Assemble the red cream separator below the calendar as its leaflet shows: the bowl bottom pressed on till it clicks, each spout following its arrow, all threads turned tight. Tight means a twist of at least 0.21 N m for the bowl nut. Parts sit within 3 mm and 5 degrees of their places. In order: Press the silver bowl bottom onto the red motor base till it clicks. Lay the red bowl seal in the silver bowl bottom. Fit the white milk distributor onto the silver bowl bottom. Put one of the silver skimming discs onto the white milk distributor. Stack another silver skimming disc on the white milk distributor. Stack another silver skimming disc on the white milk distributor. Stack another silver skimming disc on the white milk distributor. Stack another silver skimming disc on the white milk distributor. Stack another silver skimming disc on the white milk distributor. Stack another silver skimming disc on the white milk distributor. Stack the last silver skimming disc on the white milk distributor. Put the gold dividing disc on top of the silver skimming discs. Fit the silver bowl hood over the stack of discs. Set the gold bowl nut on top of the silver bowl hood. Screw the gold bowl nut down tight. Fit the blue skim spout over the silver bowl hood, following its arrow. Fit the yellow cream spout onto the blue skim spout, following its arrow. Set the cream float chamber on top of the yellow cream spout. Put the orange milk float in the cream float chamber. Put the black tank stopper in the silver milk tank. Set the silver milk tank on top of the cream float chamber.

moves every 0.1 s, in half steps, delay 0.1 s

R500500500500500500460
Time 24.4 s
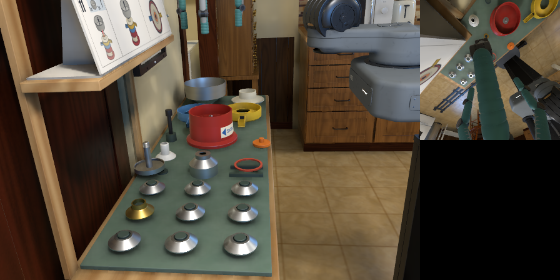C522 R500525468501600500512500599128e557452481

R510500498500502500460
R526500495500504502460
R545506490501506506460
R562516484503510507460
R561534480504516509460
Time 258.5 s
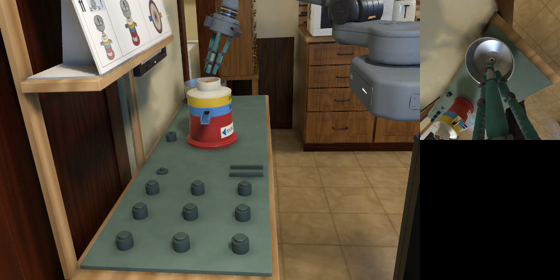C522 R495576606464593490522519596023e554502565

R484522489
R493524497
R500520502
R502516502
R502512500
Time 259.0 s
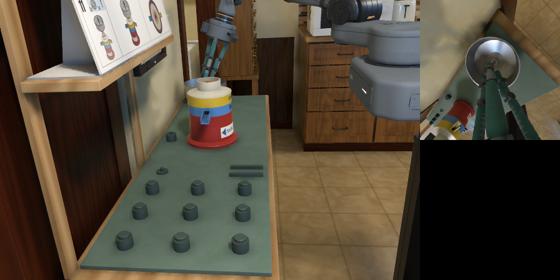C522 R492581605465593490522519596023e552504565

R500508500
hold
R500502500
hold
hold
R500502500500500500511
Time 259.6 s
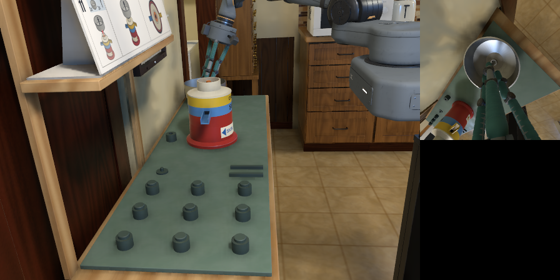C522 R492583605465593490522519596023e552505565

hold
hold
hold
R500492500
R500480500
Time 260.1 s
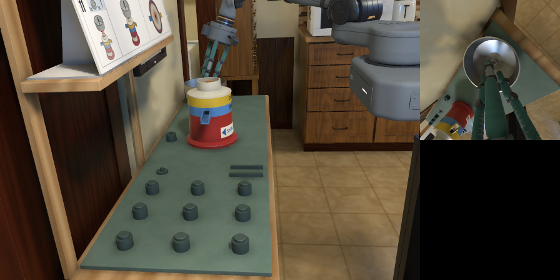C522 R492583605465593490522519596035e552505565

R502466500500502498500
R508458499499504496500
R525466493499516486500e506464487
R549486489499536472500
R561504487501546463500
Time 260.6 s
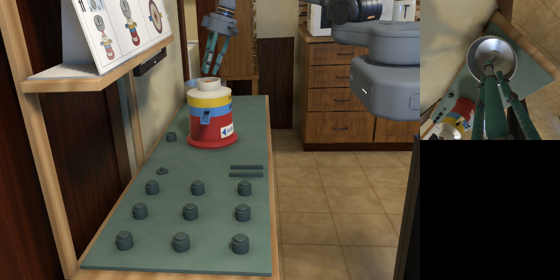C522 R494575604469595491528518594034e553499563

R559514487503544463500
R544520488505532471500
R525524493503518483500
R512522498
R504518499
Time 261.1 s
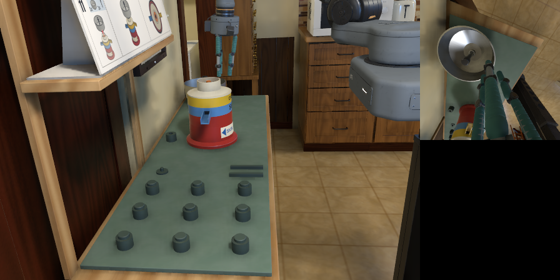C522 R507578602493600501560504580034e550491557

R500512500500500498500
hold
hold
hold
R502512502500500500496
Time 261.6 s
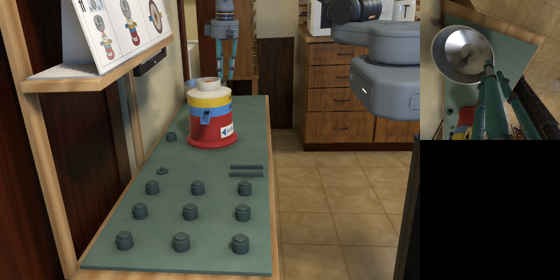C522 R507581602494600501560503580034e549493558

R503526504
R500540502
R500546500
R500540500
R500532500
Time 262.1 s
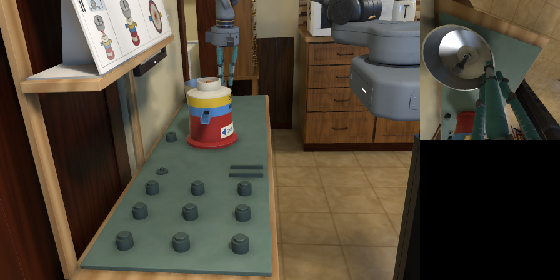C522 R508589602495600500560503580030e548496559

R500522500
R500516500
hold
hold
R500500500
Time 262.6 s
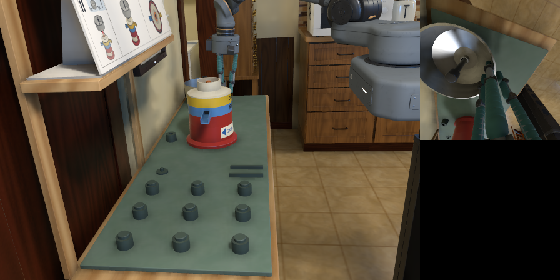C522 R508594602494600500560503580030e548499560

hold
R500500500500500500470
hold
hold
hold
hold
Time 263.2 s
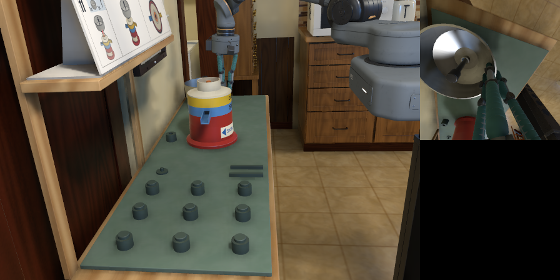C522 R508594602494600501560503580017e548499560

hold
hold
hold
R500498500
R500492500
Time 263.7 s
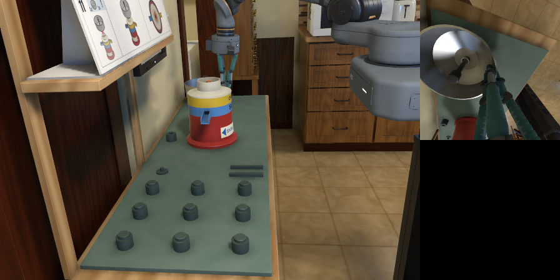C522 R508594602495600500560503580011e548499560

R500486500
R500480498
R499478496
R500476490500500502500
R501478484
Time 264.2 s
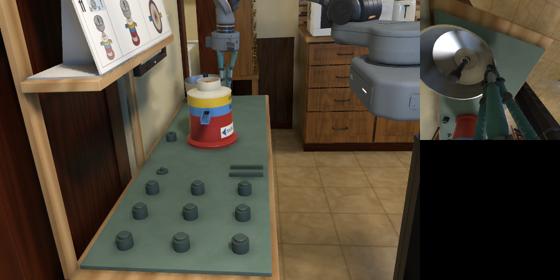C522 R508591602495600501560503580011e548497559

R502476475
R502472467
R503468459
R503466451
R504464442
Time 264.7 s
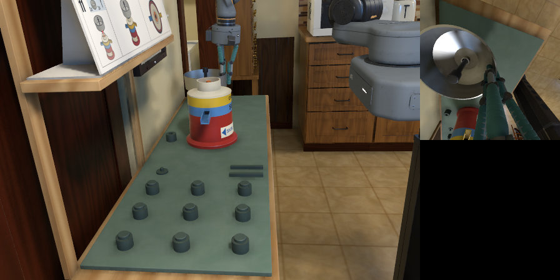C522 R508584594494600501560503580011e550486554

R504460436
R505458430
R504454424e522452453
R505452416
R506450409
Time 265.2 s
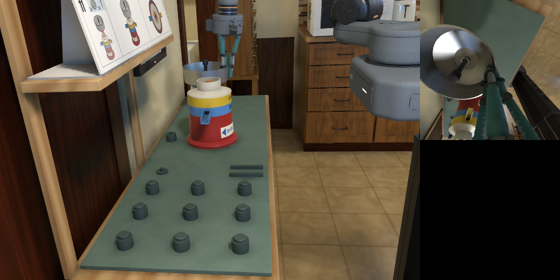C522 R509573577494600502560502580011e554472542

R504450404
R504450400
R506450401
R506450401
R506454403
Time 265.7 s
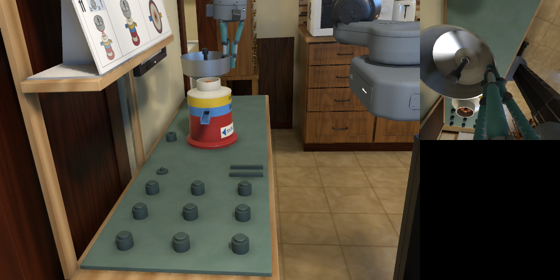C522 R511560552494600502560502580011e562459525

R505456406
R504460412
R503464418
R503468426
R504470432
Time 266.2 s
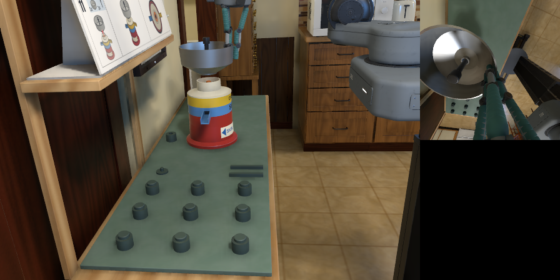C522 R513549528494600502561502580011e570452511

R503476438498500500500
R502480447
R502484455
R501490461498500500500
R502494467
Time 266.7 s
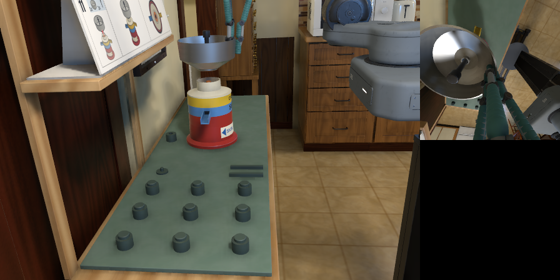C522 R514543512494600501561502580011e574451504

R502498475
R501504486
R499508494
R500510498
R500510500
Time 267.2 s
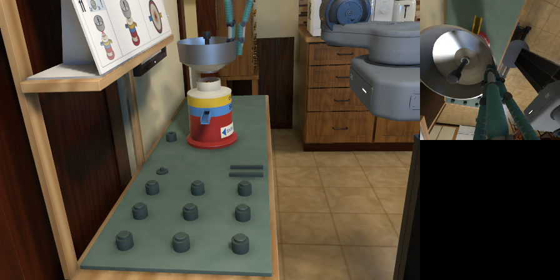C522 R514544507494600501561503579011e574450503

R500506500
hold
hold
R498508502
R498516502
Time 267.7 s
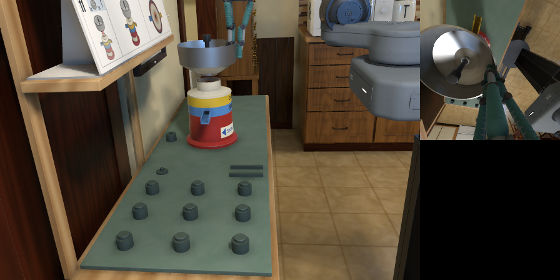C522 R514545506494600501561503579011e574450503

R498518502502500500500
R498514500
R500512498
R500510500
R502508500
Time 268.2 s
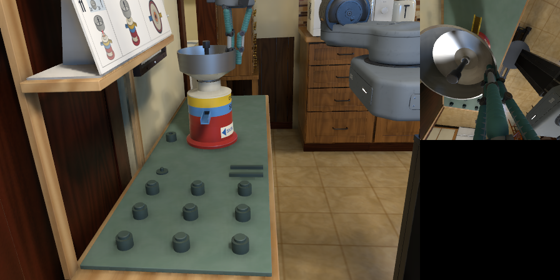C522 R514550507495600502561502580011e571451503

R500506500
R500502500
hold
hold
R500502500500500498519
hold
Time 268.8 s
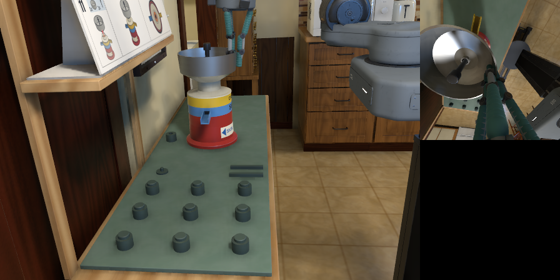C522 R514551507494600501561502580011e571451503

hold
hold
hold
hold
R500494500
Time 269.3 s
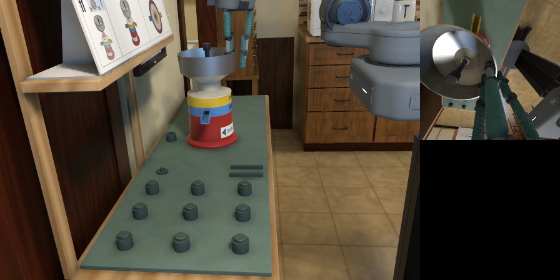C522 R514551507495600501561502580030e571451503

R500480500e511502506
R500462500
R502446502
R502440500
R507444497
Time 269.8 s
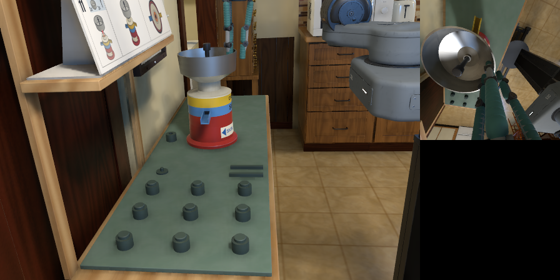C522 R514543507495600501561502579030e574451503

R516456497
R520470498500500500500
R518484499
R514492499
R508496499
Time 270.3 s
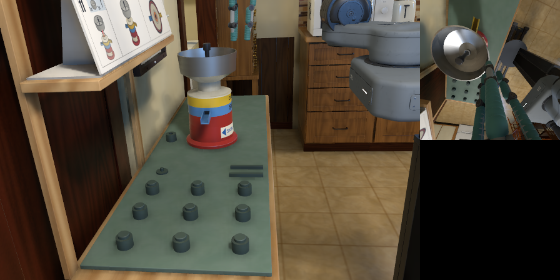C522 R518533506494600501561502580030e581450503

hold
hold
hold
hold
hold
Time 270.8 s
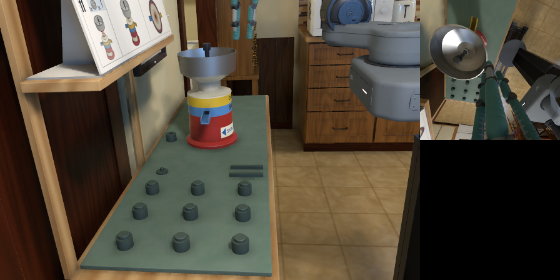C522 R519532506495600501561502580030e582450503

hold
hold
hold
hold
hold
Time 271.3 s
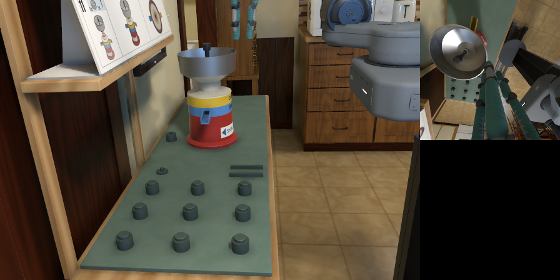C522 R519532506495600501561502580030e581450503

done
